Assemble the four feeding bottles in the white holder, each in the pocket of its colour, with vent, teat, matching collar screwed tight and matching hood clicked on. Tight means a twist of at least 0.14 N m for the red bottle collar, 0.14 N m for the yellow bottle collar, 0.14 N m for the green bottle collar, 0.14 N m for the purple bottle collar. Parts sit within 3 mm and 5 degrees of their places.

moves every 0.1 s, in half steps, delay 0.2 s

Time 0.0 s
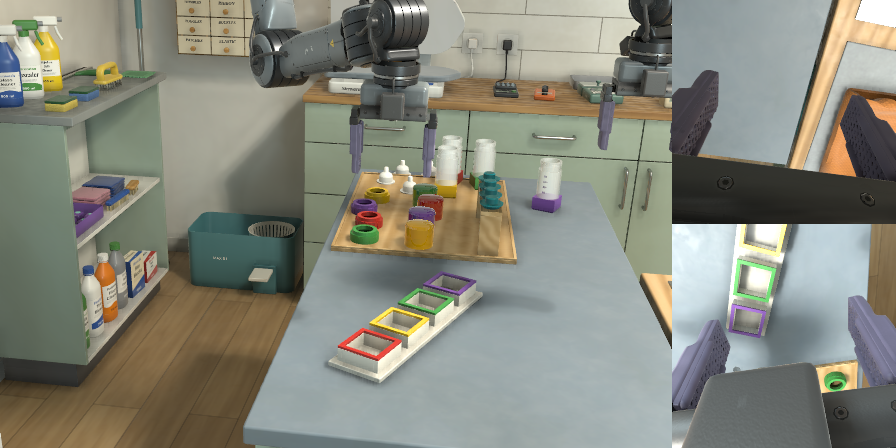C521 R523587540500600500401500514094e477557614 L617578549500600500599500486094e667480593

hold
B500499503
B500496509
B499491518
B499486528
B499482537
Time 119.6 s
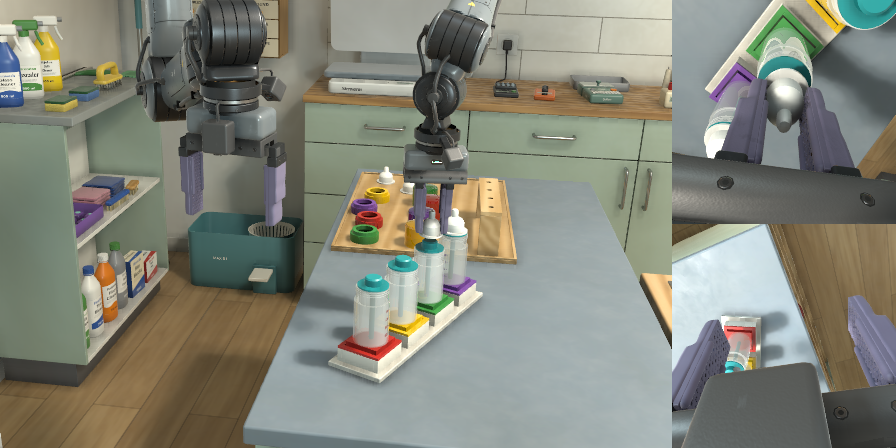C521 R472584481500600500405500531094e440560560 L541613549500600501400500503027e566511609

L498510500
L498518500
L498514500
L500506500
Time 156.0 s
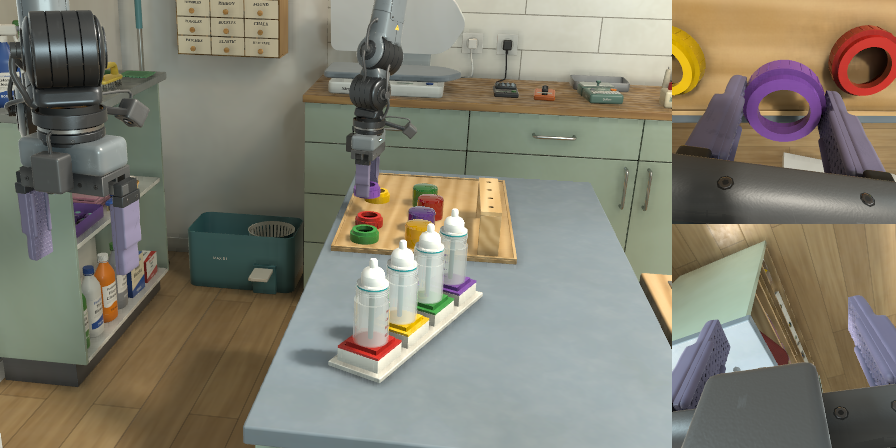C521 R437584444500600500405500531094e406561523 L521633668500600500476500403055e536492690

L530466405500416500500
L528466406500416500500
L530466405500414500500
L530466405500414500500
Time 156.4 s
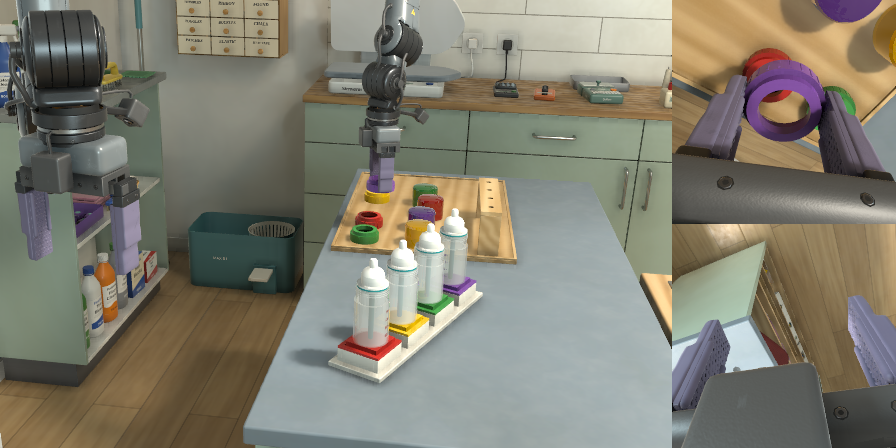C521 R437584444500600500405500531094e406561523 L528625647501600500538500407055e539492687

L530466405500414502500
L530466405500414500500
L530466405500414500500
L528466406500414500500e534522439
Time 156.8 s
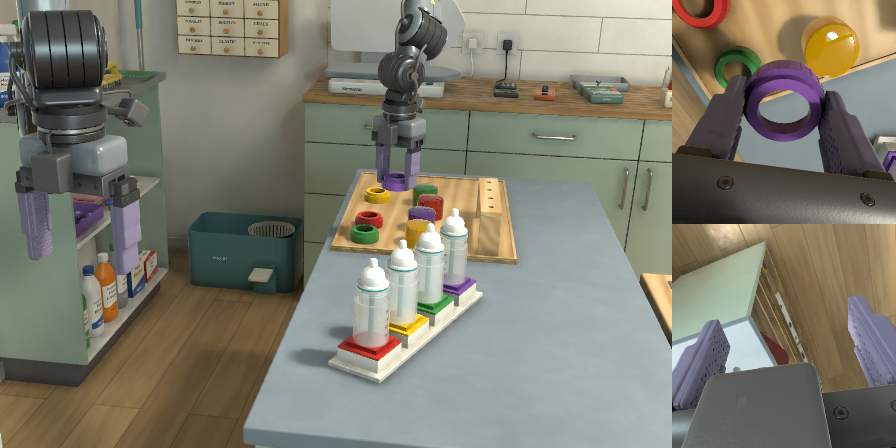C521 R437584444500600500405500531094e406561523 L534618625500600500587500450055e544497679

L528466406500414500500
L530466403500414500500
L530468405500414500500
L530468405500414500500
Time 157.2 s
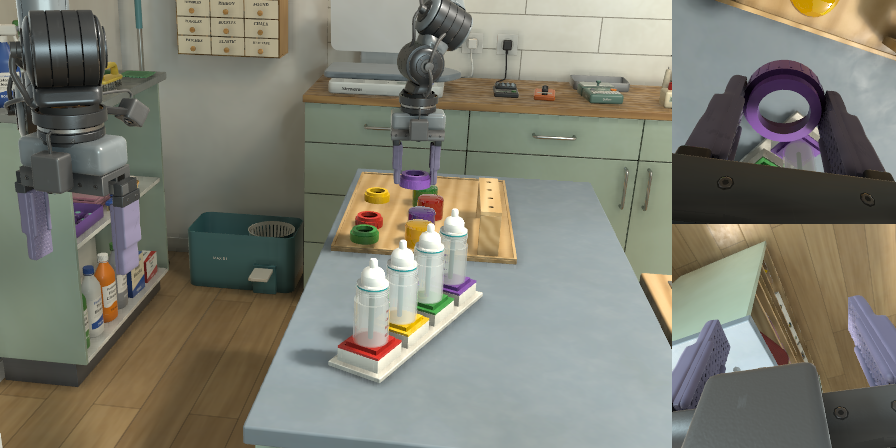C521 R437584444500600500405500531094e406561523 L541610604501600500599499514055e551502665

L530470405498414500500e522516421
L530484403498414500500e518518419
L528496408500416500500e511524416
L521506425500432500500e505522429
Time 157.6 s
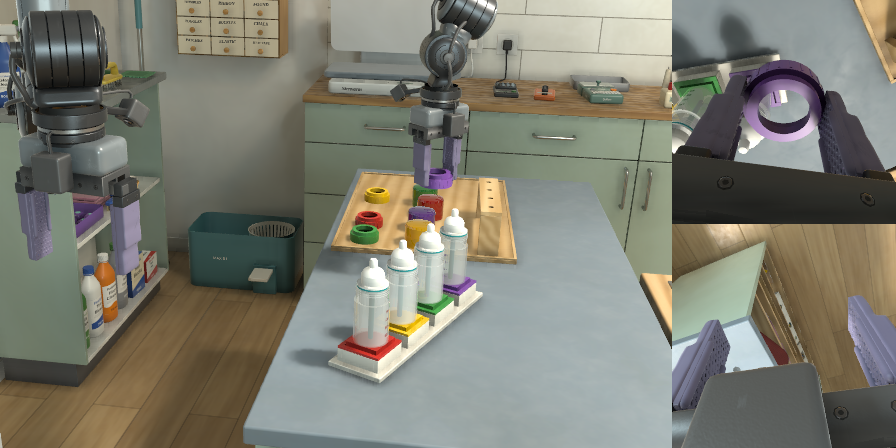C521 R437584444500600500405500531094e406561523 L548603583500600500569500572055e556507648

L515510448500452500500
L509508475500474500500
hold
hold
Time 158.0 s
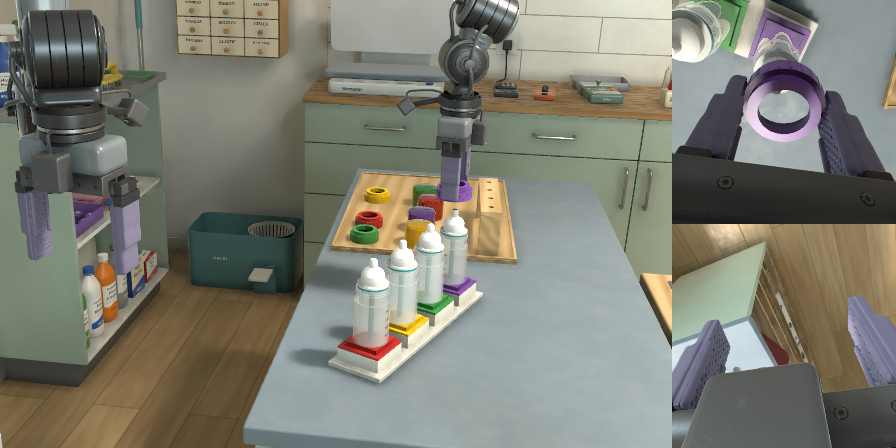C521 R437584444500600500405500531094e406561523 L552604568500600500530500595055e557511636

hold
L500522500
L500542500
L500544500
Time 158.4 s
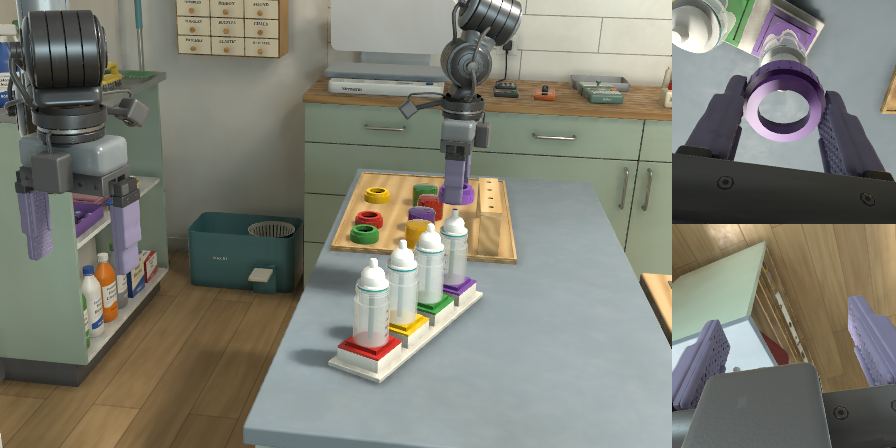C521 R437584444500600500405500531094e406561523 L552605568500600500529500596055e556511636

L502536500
L500532500
L498530500
L500528500
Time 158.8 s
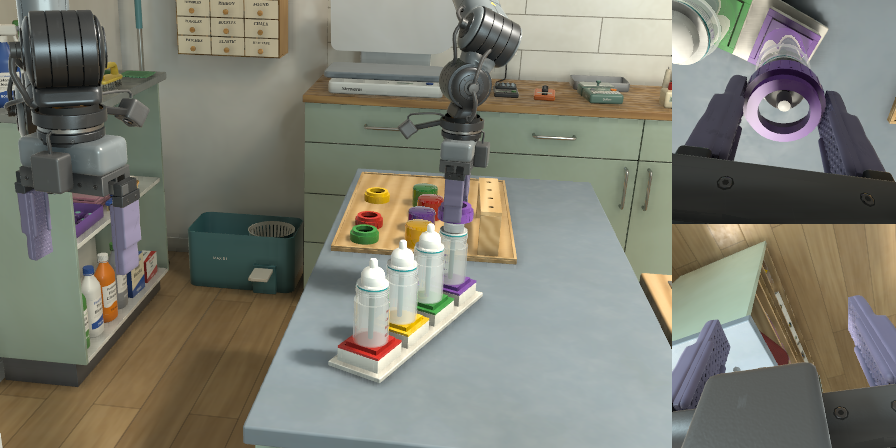C521 R437584444500600500405500531094e406561523 L553614568500600500529500596055e555515634

L500524500500506500500
L500514498498542500500
L500506500500580498500e509482491
L500504500500598498500
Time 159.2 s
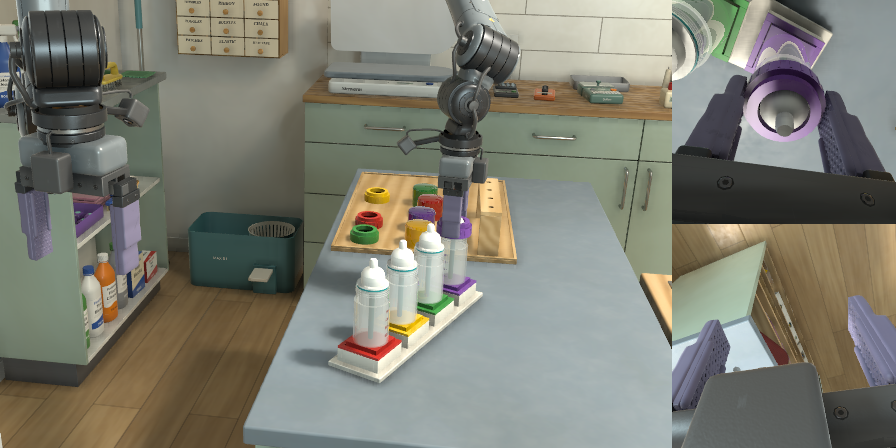C521 R437584444500600500405500531094e406561523 L552620568500600500535500594055e554517633

L500504502500602500500
L500504502500600498500
L500504500500600498500e510480487
L500504500500602498500
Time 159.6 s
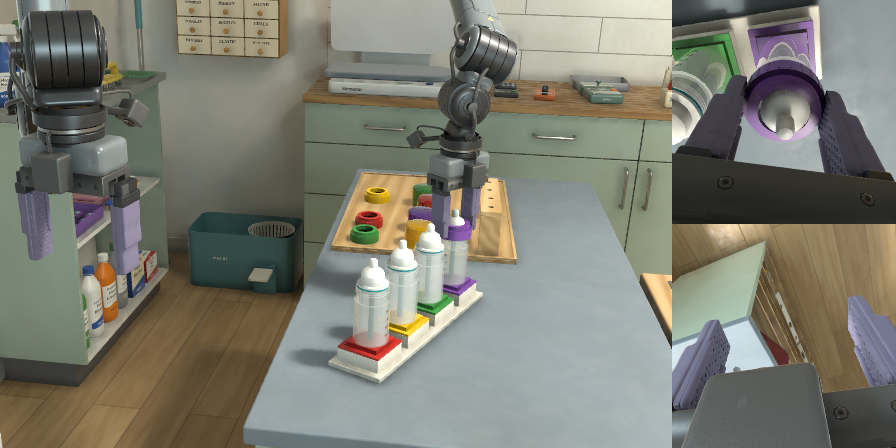C521 R437584444500600500405500531094e406561523 L552620568500600500589500545055e556512631

L500504500500602498500
L500504500500600498500
L500504500500600498500e508478481
L500504500500602498500
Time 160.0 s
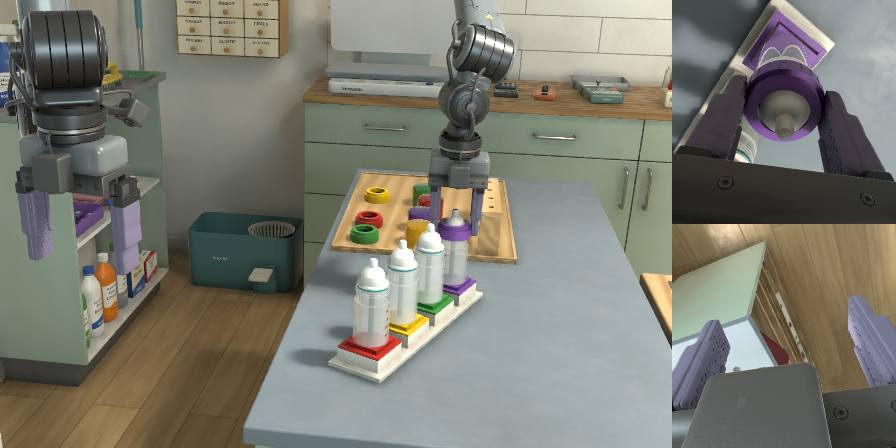C521 R437584444500600500405500531094e406561523 L552620568500600500595500470055e558508628

L500504500500602498500
L500504502500602498500
L500504502500602498500e507476479
L500504500500600498500
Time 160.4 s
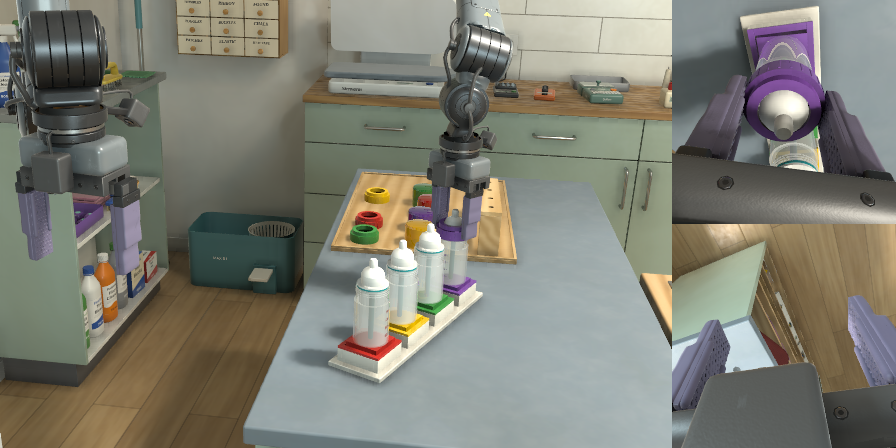C521 R437584444500600500405500531094e406561523 L552620568500600500547500412055e560503624

L500504500500600500500
L498504502500602500500
L498504502500602498500e501492490
L498504502500602498500e500502498
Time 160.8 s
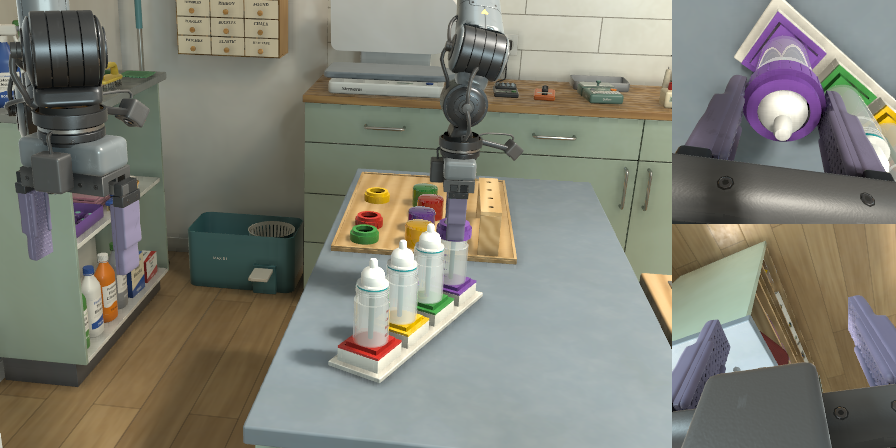C521 R437584444500600500405500531094e406561523 L553620568500600500472500404055e561498619

L500504502500602500500e500502500
L500504502500600500500e500502500
L500504502500600500500e499508504
L500504502500602500500e498506502
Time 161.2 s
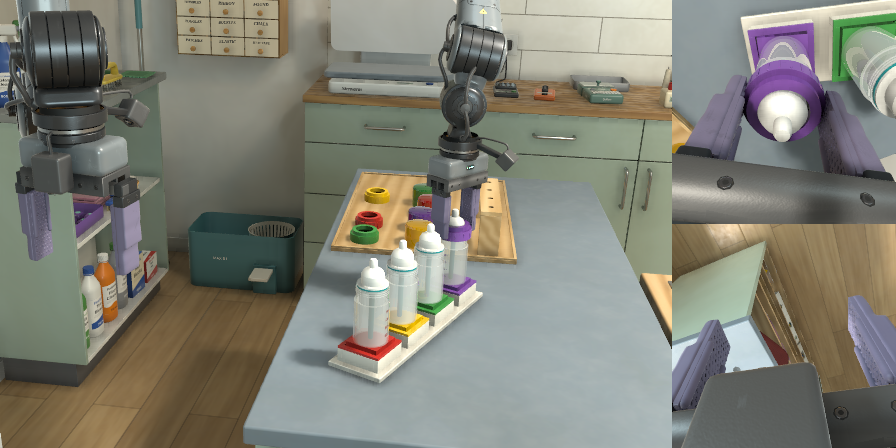C521 R437584444500600500405500531094e406561523 L553620568500600500412500452055e561498619

L500504502500602498500e500500500
L498504502500602498500e500502498
L500504502500602500500e500502498
L500504502500602500500e498506502
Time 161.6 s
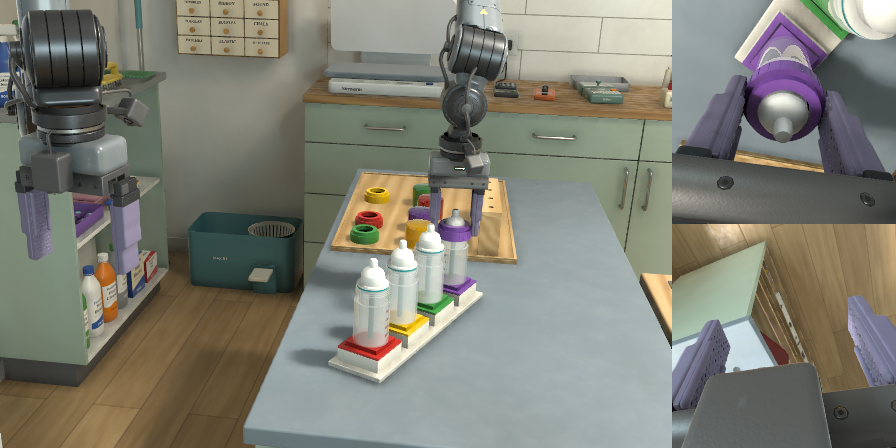C521 R437584444500600500405500531094e406561523 L552620568500600500404500527055e561498619

L500504502500594498500
L500504502500556498500
L500504502500520500500
hold
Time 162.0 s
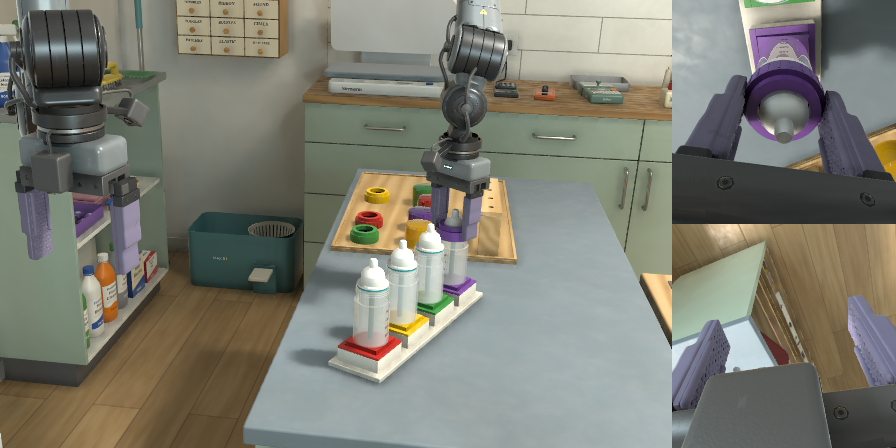C521 R437584444500600500405500531094e406561523 L552620568500600500444500583055e561497619

hold
L500504502500500500514
hold
hold
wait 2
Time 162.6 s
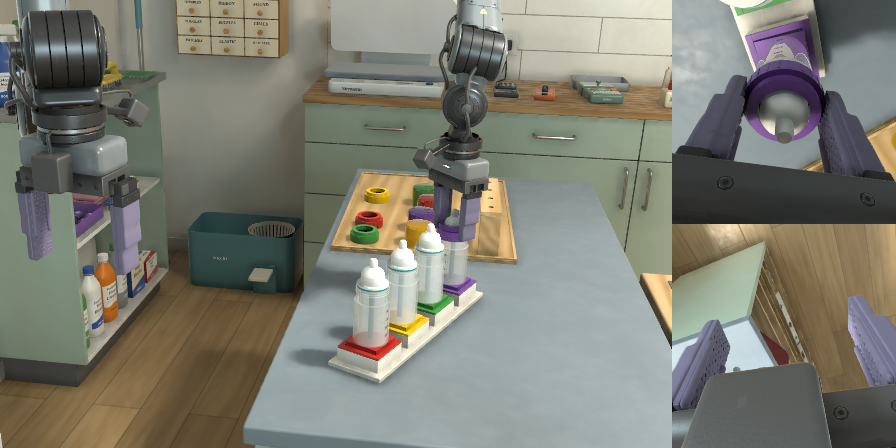C521 R437584444500600500405500531094e406561523 L552620568500600500448500585055e561497619

hold
L500500498500492498500
L500500498500456500500
L498500500500418500500
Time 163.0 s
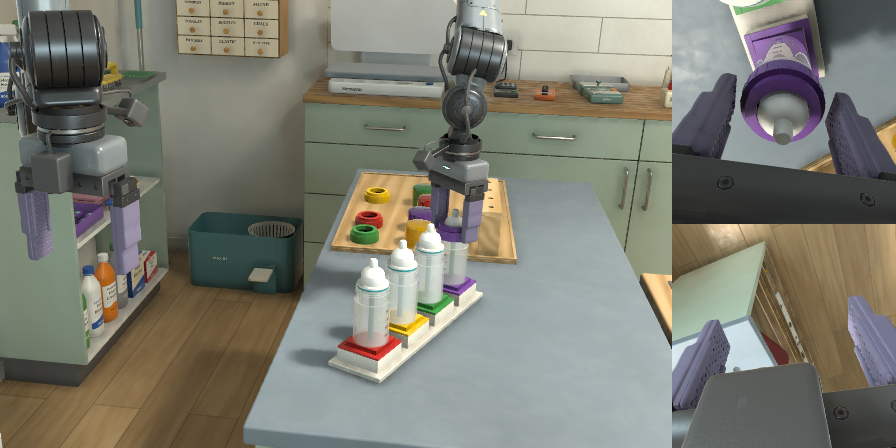C521 R437584444500600500405500531094e406561523 L553621568500600500447500585069e561497619

L500500502500402500500
L500500500500398500500
L500500500500398500500
L500500500500398500500
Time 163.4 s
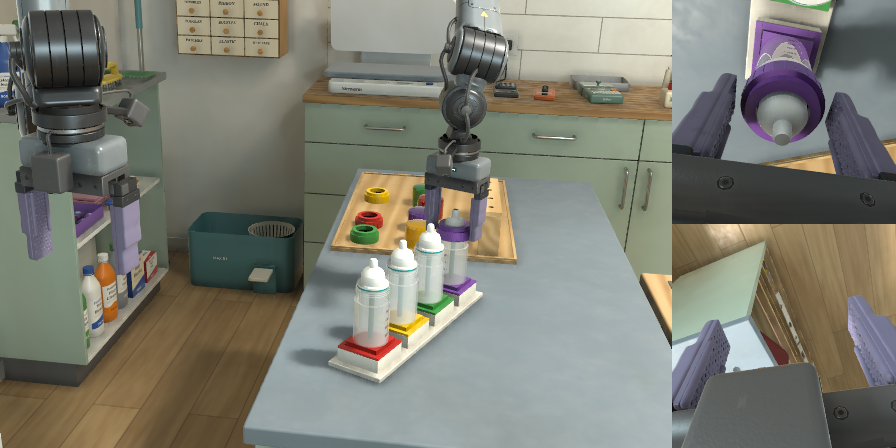C521 R437584444500600500405500531094e406561523 L552621568500600500408500538069e560503623

L500500500500398500500
L500500500500398500500
L500500500500398500500
L500500500500398500500
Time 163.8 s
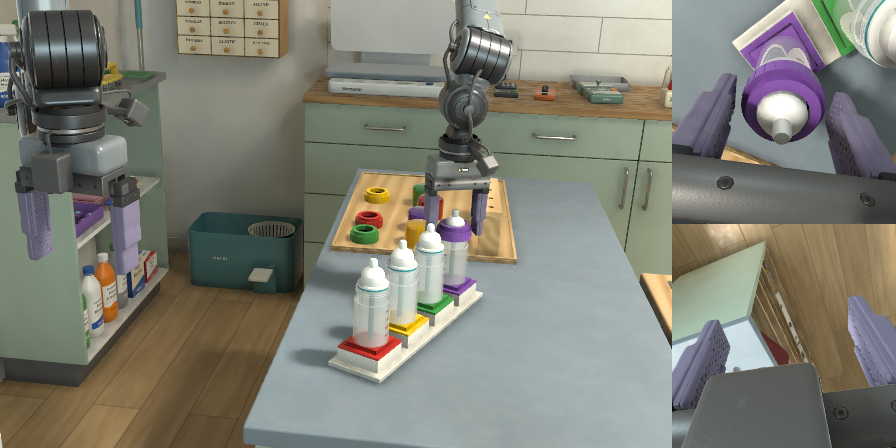C521 R437584444500600500405500531094e406561523 L552621568500600500408500461069e558508627

L500500500500400500500e494516513
L500500500500400500500
L500500500500398498500
L500500500500398500500
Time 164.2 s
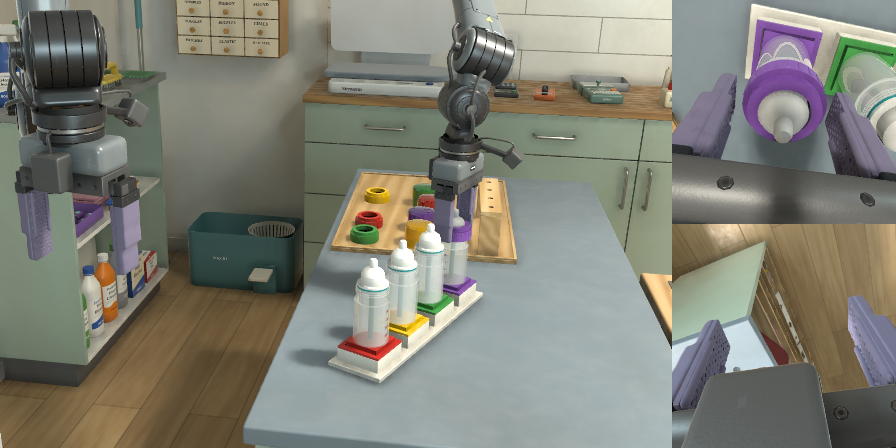C521 R437584444500600500405500531094e406561523 L552621568500600500463500407069e556512630

L500500500498398500500
L502500500500398500500
L500500500500398500500e491514505
L500500498500406500500
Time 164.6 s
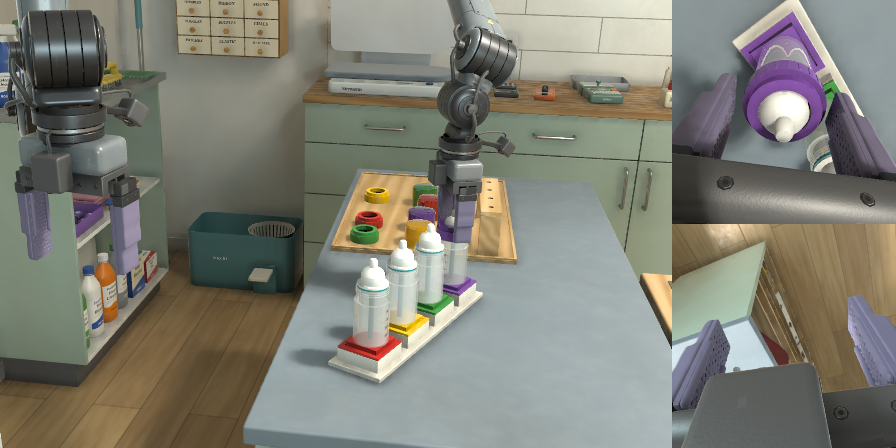C521 R437584444500600500405500531094e406561523 L552621568500600500540500408069e554517633

L500500500500442500500
hold
L500500500500498500500
L500500500500500500481
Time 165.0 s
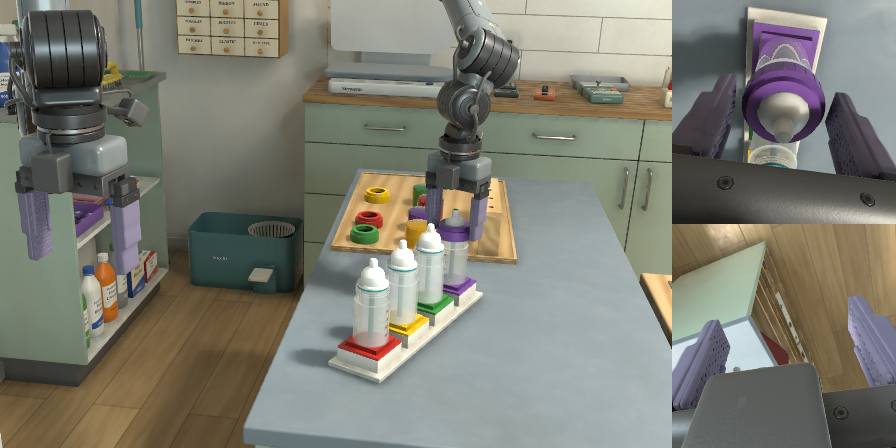C521 R437584444500600500405500531094e406561523 L552621568500600500582500443069e552519634

hold
hold
hold
hold
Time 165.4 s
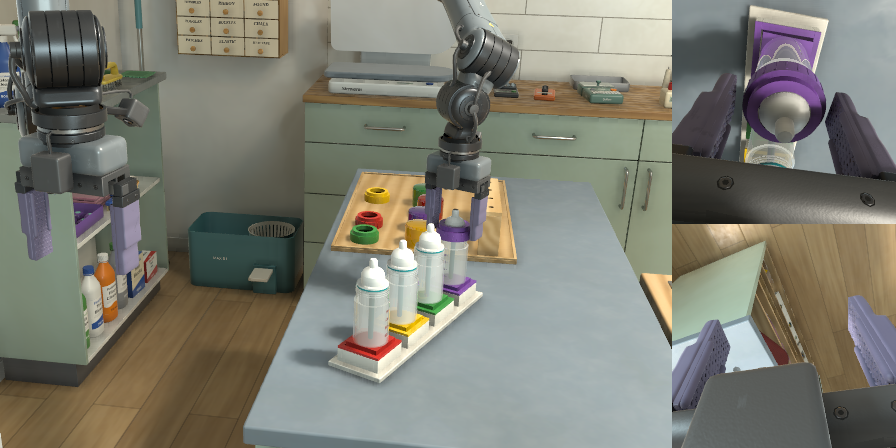C521 R437584444500600500405500531094e406561523 L552621568500600500583500444057e552519634

hold
L500500500500508500493
L500500500500542500500
L500500500500578500500
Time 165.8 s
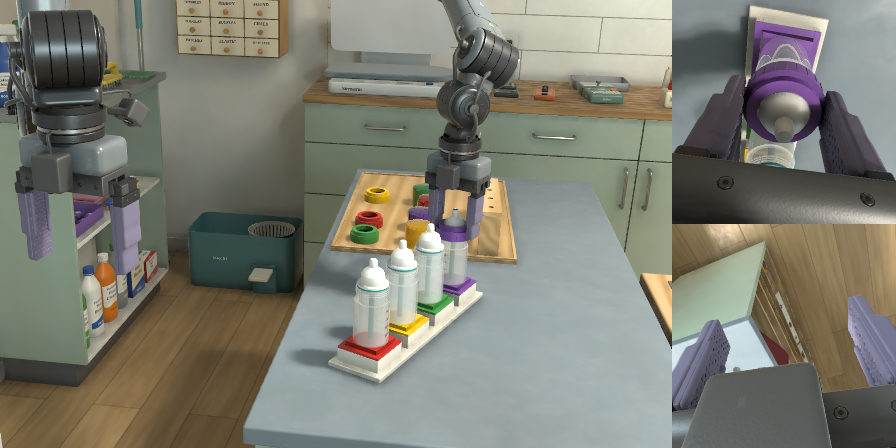C521 R437584444500600500405500531094e406561523 L552621568500600500581500441057e552519634

L500500500500596500500
L500500500500598500500
L500500500500596500500
L500500500500598500500e512478486
